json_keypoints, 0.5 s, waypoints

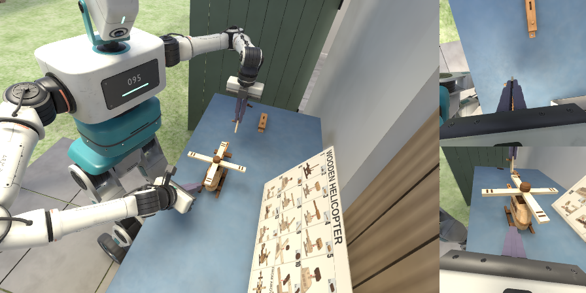R 397 6 38, 2 81 -59, 100 -2 0, 0. L 365 308 148, 0 0 -100, 95 32 0, 5. Base. Camera 691 -408 733, -35 63 -69, 82 57 11
{"right": {"points": [394.9, -91.7, 108.4, 387.4, 5.8, 38.1, 407.4, 5.3, 38.1]}, "left": {"points": [364.8, 307.7, 268.3, 376.5, 312.0, 148.3, 353.0, 304.1, 148.3]}, "base": [0.0, 0.0, 0.000]}

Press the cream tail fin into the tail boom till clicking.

{"right": {"points": [395.1, -91.7, 108.1, 387.5, 5.9, 37.9, 407.7, 5.4, 37.9]}, "left": {"points": [362.3, 249.3, 241.3, 371.2, 251.7, 121.2, 352.2, 245.4, 121.3]}}
